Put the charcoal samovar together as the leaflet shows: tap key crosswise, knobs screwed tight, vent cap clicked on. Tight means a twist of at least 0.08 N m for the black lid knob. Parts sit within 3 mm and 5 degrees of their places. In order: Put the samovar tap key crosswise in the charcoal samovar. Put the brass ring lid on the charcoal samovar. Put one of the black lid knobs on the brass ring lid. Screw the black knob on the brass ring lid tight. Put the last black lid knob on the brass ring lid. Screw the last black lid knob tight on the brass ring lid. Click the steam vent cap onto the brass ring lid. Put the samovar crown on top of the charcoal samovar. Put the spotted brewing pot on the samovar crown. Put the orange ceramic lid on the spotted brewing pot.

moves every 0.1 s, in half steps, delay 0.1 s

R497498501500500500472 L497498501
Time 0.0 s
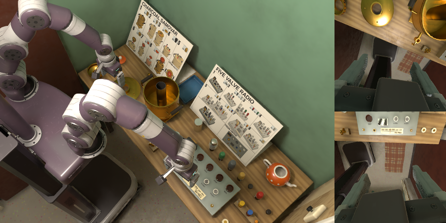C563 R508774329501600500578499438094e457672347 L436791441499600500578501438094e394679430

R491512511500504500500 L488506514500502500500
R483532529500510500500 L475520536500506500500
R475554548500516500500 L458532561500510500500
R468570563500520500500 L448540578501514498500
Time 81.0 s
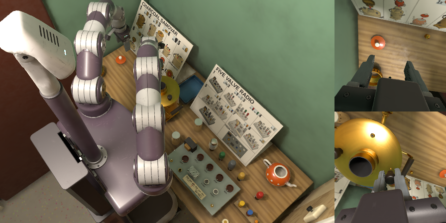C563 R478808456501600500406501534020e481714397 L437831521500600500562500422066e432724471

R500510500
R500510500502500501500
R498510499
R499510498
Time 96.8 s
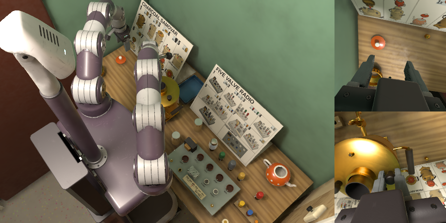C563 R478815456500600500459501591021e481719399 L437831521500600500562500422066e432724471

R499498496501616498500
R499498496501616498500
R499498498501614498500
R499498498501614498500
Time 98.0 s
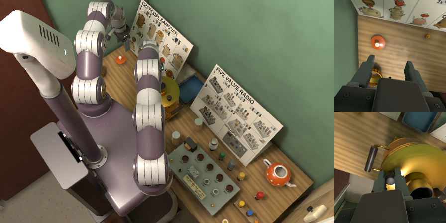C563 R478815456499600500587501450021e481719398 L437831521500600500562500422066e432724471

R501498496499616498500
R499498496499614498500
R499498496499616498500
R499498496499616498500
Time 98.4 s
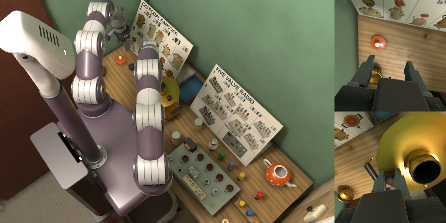C563 R478815456500600500521500402021e481719398 L437831521500600500562500422066e432724471

R499498496501616498500
R499498496500612500500
R499498496500578500500
R501498496500534500500
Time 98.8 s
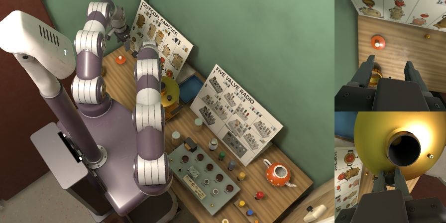C563 R478815456500600500444500417021e481719398 L437831521500600500562500422066e432724471

hold
hold
R499498496500500500514
R499498496500500500511
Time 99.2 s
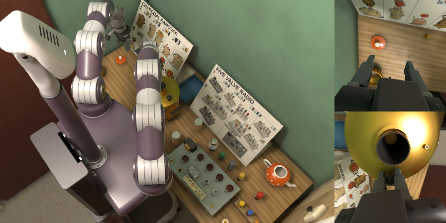C563 R478815456500600500438500421024e481719398 L437831521500600500562500422066e432724471

R499498498500496500500
R499498498500464500500
R501498498500424500500
R501498498500400500500
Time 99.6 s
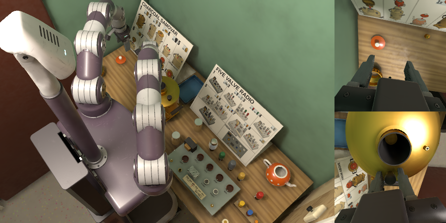C563 R478815456500600500453500412032e481719399 L437831521500600500562500422066e432724471

R501498498499392502500
R499498496499392502500
R499498496501394502500
R499496496502394501500
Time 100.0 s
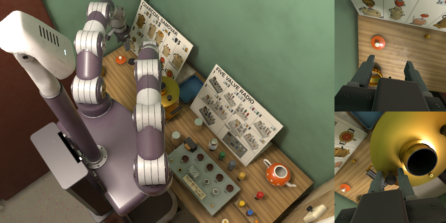C563 R478815456500600500528500404032e481719399 L437831521500600500562500422066e432724471

R501496496500392500500
R499498498500392500500
R499500498500392500500
R499498496500392500500
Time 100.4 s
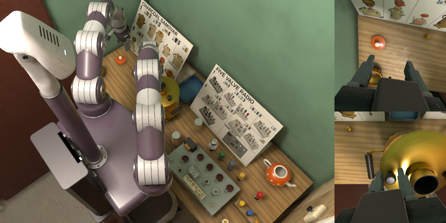C563 R478815456500600500587500451032e481719399 L437831521500600500562500422066e432724471

R501498496499394502500
R501498496499394502500
R499498498500392500500
R499498498500392500500
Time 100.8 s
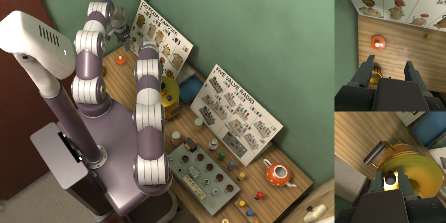C563 R478815456500600500596501526032e481719399 L437831521500600500562500422066e432724471

R499498498500392500500
R501498496500394500500
R501498496500394500500
R501498496499394502500
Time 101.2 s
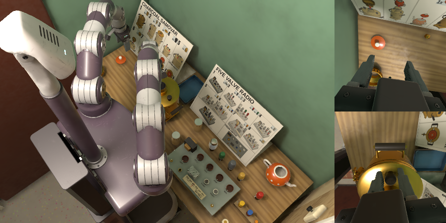C563 R478815456500600499550500587032e481719399 L437831521500600500562500422066e432724471

R499498498501392502500
R499498498502392501500
R499498496500392500500
R499498496500394500500
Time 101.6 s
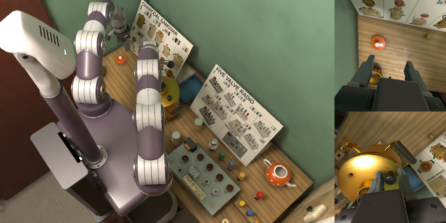C563 R478815456500600500475500597032e481719399 L437831521500600500562500422066e432724471

R501498498499396502500
R501498498502428501500
R501498496502468501500
R499496496
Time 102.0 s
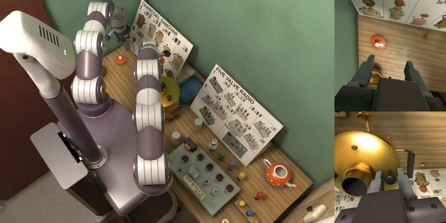C563 R478815456500600500424500565032e481719398 L437831521500600500562500422066e432724471

hold
hold
R499498498500502500468
hold
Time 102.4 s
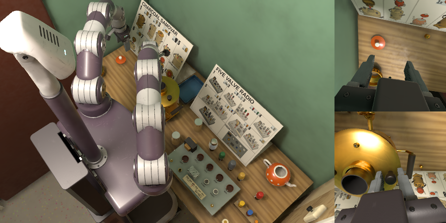C563 R478815456500600500423500564022e481719398 L437831521500600500562500422066e432724471

hold
R499498496500500500500
R499498496500502500500
R499498496500536500500
R499498496500582500500
R499498496500608500500
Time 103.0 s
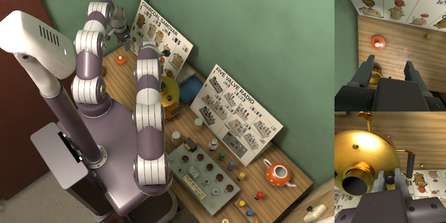C563 R478815456500600500436500577021e481719398 L437831521500600500562500422066e432724471

R499498496501614498500
R499500496499614498500
R499500496498614499500
R499500496500614500500
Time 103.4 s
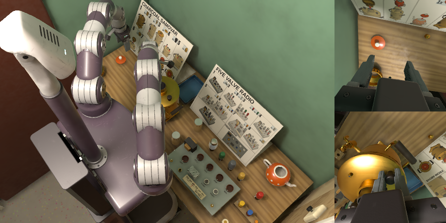C563 R478815456500600500513500599021e481719399 L437831521500600500562500422066e432724471

R499500496500616500500
R499500496500614500500
R499500496500614500500
R499500496500614500500
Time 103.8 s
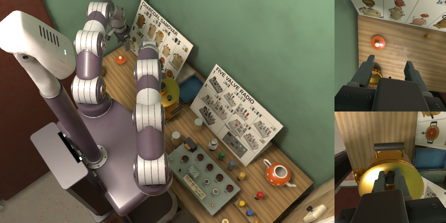C563 R478815456500600500582500558021e481719398 L437831521500600500562500422066e432724471

R499500496498616499500
R499500496499614498500
R499500496501614498500
R499500496501614498500
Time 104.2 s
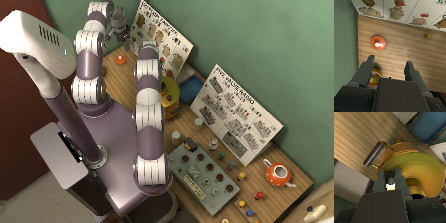C563 R478815456500600500598500478021e481719399 L437831521500600500562500422066e432724471

R499500496501614498500
R499500496501614498500
R499500496500616500500
R499500496500616500500
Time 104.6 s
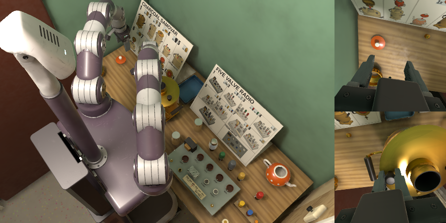C563 R478815456500600500550500413021e481719398 L437831521500600500562500422066e432724471

R499500496498614499500
R499500496498614499500
R499500496501612498500
R499500496501588498500
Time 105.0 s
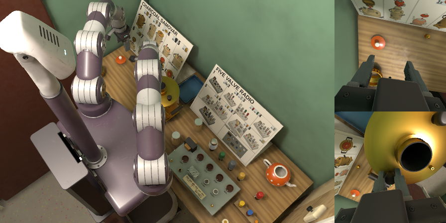C563 R478815456500600500469500405021e481719398 L437831521500600500562500422066e432724471

R499500496500554500500
R499498496500526500500
hold
hold
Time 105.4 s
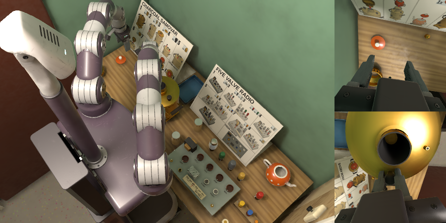C563 R478815456500600500439500421021e481719398 L437831521500600500562500422066e432724471

R499498496500494500500
R499498496500490500515
R501498496500492500512
R501498498
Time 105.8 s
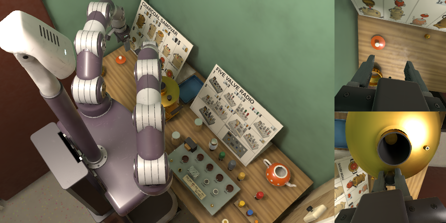C563 R478815456500600500442500419035e481719398 L437831521500600500562500422066e432724471

hold
R501494498 L503502497
R501472498 L517520484
R501444496 L536540471
